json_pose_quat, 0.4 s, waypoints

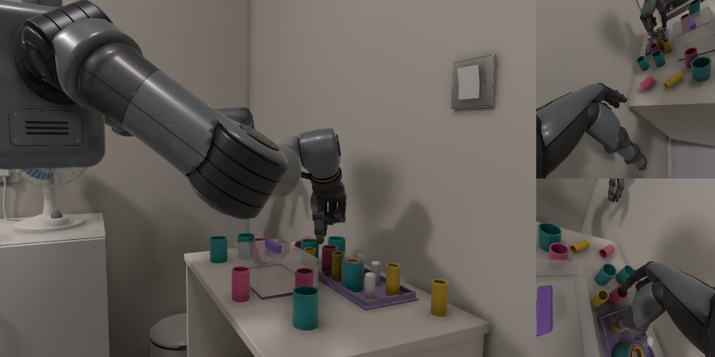R 580 -121 102, 1 1 -100, 78 62 1, 28, tips 17 16 123, 26 77 125, 6 44 75, -13 40 66. L 659 283 150, -1 1 -100, -50 87 1, 96, tips 17 13 122, 29 -106 123, 6 -107 125, -18 -107 121. Camera 26 -845 319, 49 87 -10, 87 -49 1
{"right": {"position": [0.580, -0.121, 0.102], "rotation": [0.003, 0.436, 0.900, 0.006], "gripper": 0.028, "thumb": [0.017, 0.016, 0.123], "index": [0.026, 0.077, 0.125], "middle": [0.006, 0.044, 0.075], "ring": [-0.013, 0.040, 0.066]}, "left": {"position": [0.659, 0.283, 0.150], "rotation": [0.002, 0.258, -0.966, -0.004], "gripper": 0.096, "thumb": [0.017, 0.013, 0.122], "index": [0.029, -0.106, 0.123], "middle": [0.006, -0.107, 0.125], "ring": [-0.018, -0.107, 0.121]}}

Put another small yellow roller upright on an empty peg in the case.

{"right": {"position": [0.569, -0.089, 0.090], "rotation": [-0.001, 0.312, 0.950, 0.005], "gripper": 0.029, "index": [0.026, 0.076, 0.125], "middle": [0.006, 0.044, 0.074], "ring": [-0.013, 0.040, 0.067]}, "left": {"position": [0.659, 0.282, 0.151]}}
